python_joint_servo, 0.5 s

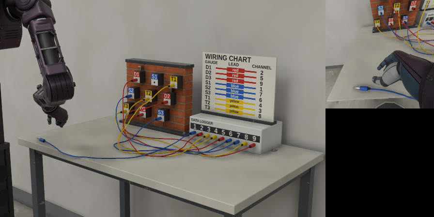R joints -25 32 -39 118 -31 -46 123, 289 -74 90, 32 62 -72, 76 -62 -19, 11, tips 13 22 104, 13 56 105, 5 37 62, -9 34 55, -18 33 50. Torso joints 869. Base. Camera -1294 -1157 561, 91 35 -22, 36 -93 0
arm.servo_j([-0.428, 0.551, -0.674, 2.067, -0.536, -0.810, 2.140])
arm.gripper.move(0.011)
arm.move_thumb(0.013, 0.022, 0.104)
arm.move_index(0.013, 0.056, 0.105)
arm.move_middle(0.005, 0.037, 0.062)
arm.move_ring(-0.009, 0.034, 0.055)
arm.move_little(-0.018, 0.033, 0.050)
torso.move(0.869)
base.move(0.000, 0.000, 0.000)

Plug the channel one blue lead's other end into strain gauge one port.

arm.servo_j([-0.370, 0.492, -0.797, 1.909, -0.736, -0.742, 1.988])
arm.gripper.move(0.012)
arm.move_index(0.012, 0.056, 0.105)
